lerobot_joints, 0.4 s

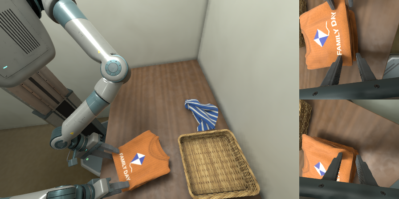R joints 11 35 -31 104 -136 67 72, 539 -216 82, 31 36 -88, -58 -67 -47, 40. L joints 59 -12 -122 92 38 -95 77, 419 -112 84, 47 20 -86, -58 -67 -47, 40. Torso joints 930. Base. Camera 746 -175 764, -35 51 -79, 90 42 -12
{"right_j1.pos": 10.5, "right_j2.pos": 35.3, "right_j3.pos": -30.6, "right_j4.pos": 104.0, "right_j5.pos": -136.3, "right_j6.pos": 67.0, "right_j7.pos": 72.2, "right_grip.pos": 31, "left_j1.pos": 59.5, "left_j2.pos": -12.0, "left_j3.pos": -121.6, "left_j4.pos": 91.9, "left_j5.pos": 38.5, "left_j6.pos": -94.6, "left_j7.pos": 77.1, "left_grip.pos": 31, "t1.pos": 930.2, "forward.pos": 0.0, "left.pos": 0.0, "turn_left.pos": 0.0}

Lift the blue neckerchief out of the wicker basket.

{"right_j1.pos": 9.4, "right_j2.pos": 37.2, "right_j3.pos": -29.7, "right_j4.pos": 106.5, "right_j5.pos": -135.4, "right_j6.pos": 67.6, "right_j7.pos": 72.8, "right_grip.pos": 31, "left_j1.pos": 59.4, "left_j2.pos": -13.1, "left_j3.pos": -120.7, "left_j4.pos": 92.6, "left_j5.pos": 39.0, "left_j6.pos": -96.1, "left_j7.pos": 77.6, "left_grip.pos": 31, "t1.pos": 930.3, "forward.pos": 0.0, "left.pos": 0.0, "turn_left.pos": 0.0}
